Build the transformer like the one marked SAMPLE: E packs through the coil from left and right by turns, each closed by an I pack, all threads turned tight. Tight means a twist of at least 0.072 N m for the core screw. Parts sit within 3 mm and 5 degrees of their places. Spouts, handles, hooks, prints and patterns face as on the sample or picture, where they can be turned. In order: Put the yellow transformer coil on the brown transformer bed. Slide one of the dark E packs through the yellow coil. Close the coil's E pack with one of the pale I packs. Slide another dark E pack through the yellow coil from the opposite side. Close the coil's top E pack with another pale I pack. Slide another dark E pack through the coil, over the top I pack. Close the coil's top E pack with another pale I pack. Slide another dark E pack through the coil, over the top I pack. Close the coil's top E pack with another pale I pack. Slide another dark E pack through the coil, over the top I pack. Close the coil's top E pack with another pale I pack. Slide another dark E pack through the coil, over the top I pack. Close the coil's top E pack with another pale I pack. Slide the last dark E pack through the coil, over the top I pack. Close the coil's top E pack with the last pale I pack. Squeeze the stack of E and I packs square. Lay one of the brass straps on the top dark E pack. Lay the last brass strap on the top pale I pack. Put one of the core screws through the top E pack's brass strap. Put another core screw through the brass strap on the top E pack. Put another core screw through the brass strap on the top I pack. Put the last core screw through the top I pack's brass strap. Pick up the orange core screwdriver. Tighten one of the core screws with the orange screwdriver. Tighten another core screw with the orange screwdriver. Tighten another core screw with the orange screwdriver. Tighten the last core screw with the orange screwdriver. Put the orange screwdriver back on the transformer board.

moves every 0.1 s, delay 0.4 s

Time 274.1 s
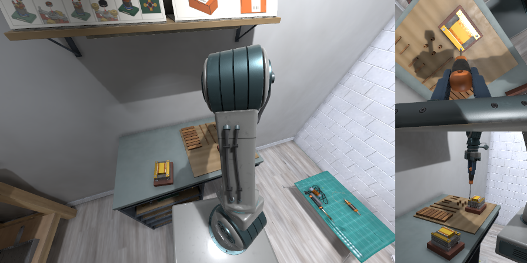C547 R540622376500600501489501401031e519526299

R499500501500443500500
R499500501500443500500
R499500500500443500500
R499500500499443501500
R499500500499443500500e503500502
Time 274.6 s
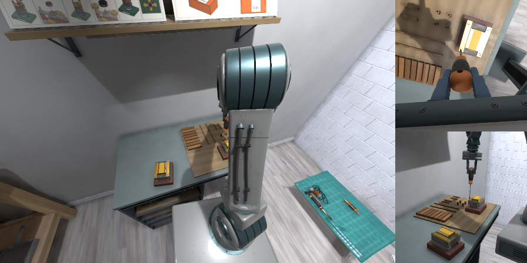C547 R540622376500600501570501429031e523526299

R499500500499443500500
R499500500500443500500
R500500499500443501500
R500500499500443501500
R499500499499442500500
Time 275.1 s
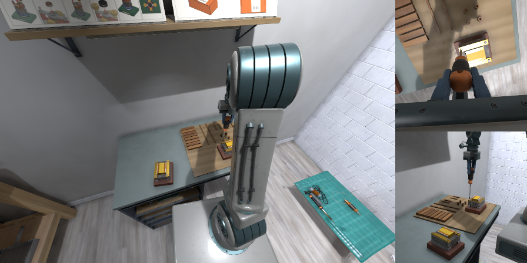C547 R540622376500600500598500520031e526525299

R499500499500442500500
R500500500500443500500
R500500500500443500500
R500500500500443500500
R500501500500455500500
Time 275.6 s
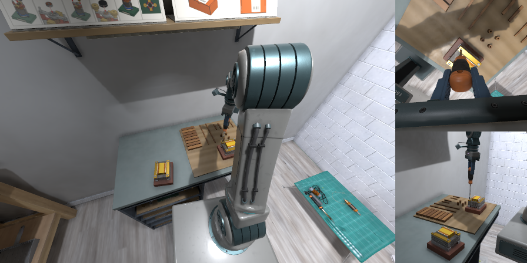C547 R540622376500600500527500596031e530525299

R500504500500476500500
R500505500500505500500
R499503500500532500500
R500503500500550501500
R500503500500557501500e491502503
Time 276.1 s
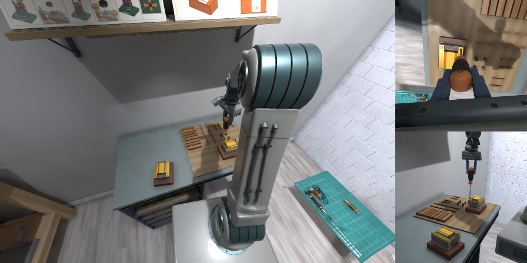C547 R540622376500600500446500584031e532525298

R499503500500559501500
R499503500500559501500
R499503500500558501500
R500503500500558502500
R499503501500558502500
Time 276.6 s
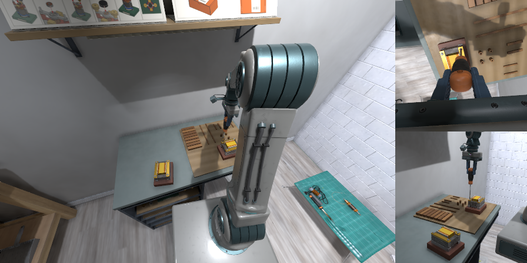C547 R540622376500600500503500600031e529525299

R499503501500559501500
R499503500500559501500
R499503500500559502500
R499503500501558502500
R499503500501558502500
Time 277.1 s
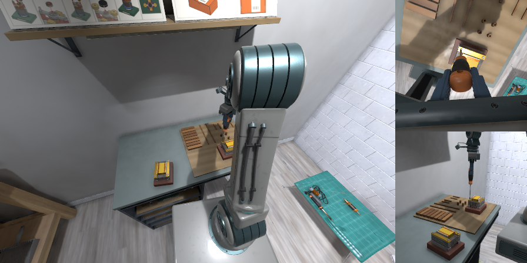C547 R540622376500600500580500560031e527525299

R499503500501558501500
R499503500501559502500
R499503500501559502500
R499503500501559501500e487502502
R499503500501558501500
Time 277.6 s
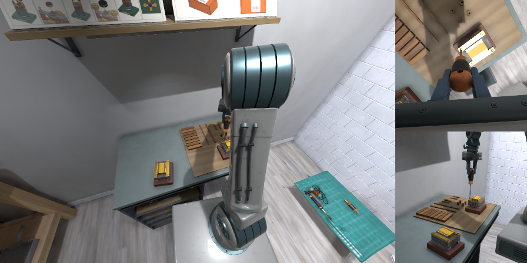C547 R541623376500600500590500456031e523526300

R499503500501558501500
R499503500501559501500
R499503500501559501500
R499503500501559500500
R499504500501558500500
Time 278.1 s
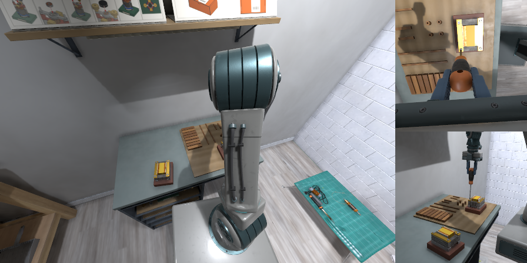C547 R540623376500600500522500402031e519527300

R499503500501547500500
R499503500501526500500
hold
hold
hold
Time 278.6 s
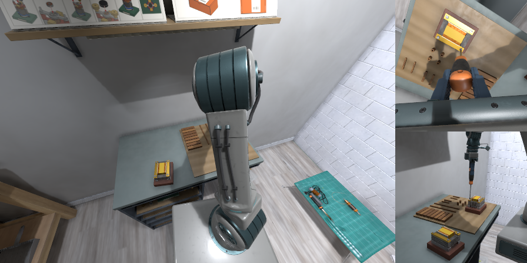C547 R540623376500600501430501428031e512528301

R500500501
R500498501500497500500
R501497501500479500500
R501498500501458501500
R501499500500446501500
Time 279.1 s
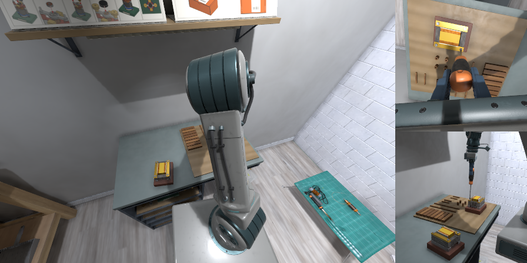C547 R540623376501600501416501445031e510529301

R501500501500443500500
R500500502500443499500
R500500501500443499500
R500500501500443500500e508499499
R500500501500443500500
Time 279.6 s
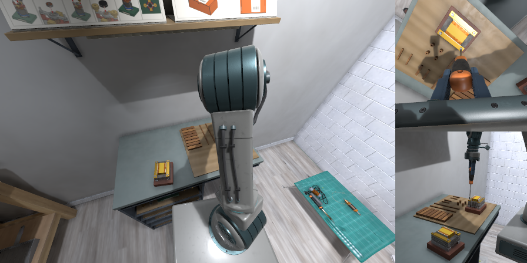C547 R540622376500600501460501408031e515527300

R499500501500443500500
R499500501500443500500
R500500501500443501500
R499500500500443501500
R499500500500443500500
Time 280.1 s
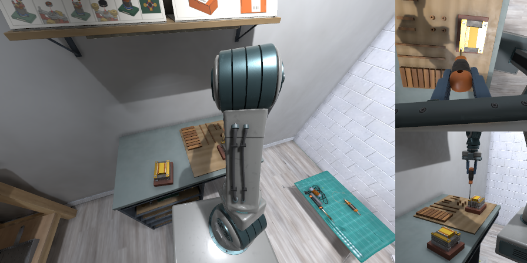C547 R540622376500600501563500422031e521526299

R499500500500443500500
R499500500499443500500
R499500500499443500500
R499500499499443500500
R499500499499443501500
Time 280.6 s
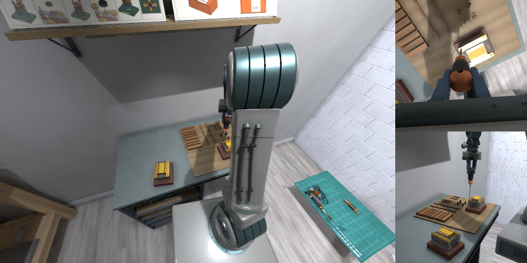C547 R540622377500600501599500510031e526525299

R500500499499443501500
R500500500500443500500e502500500
R500500499500443500500
R499500499500443500500
R500500499500443500500
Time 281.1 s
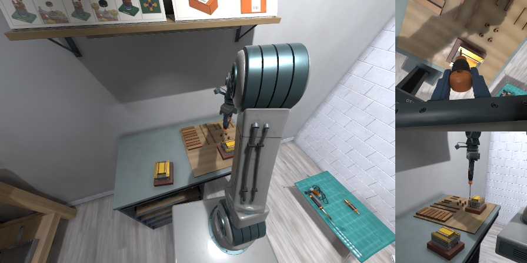C547 R540622376500600500554500584031e528525299

R500500500500446500500
R500502500500465500500
R500504500500489500500
R500504500500519501500
R500503500500542501500
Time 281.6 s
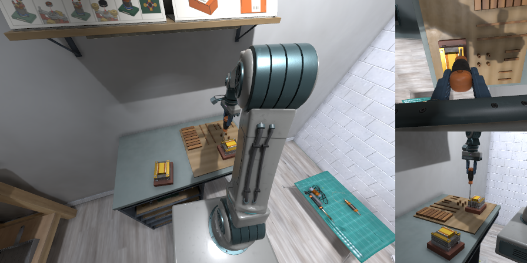C547 R540622376500600500460500591031e530525298

R499503501500555501500
R499503501500559501500
R499503501500559501500
R499503500500559501500
R499503500500559501500
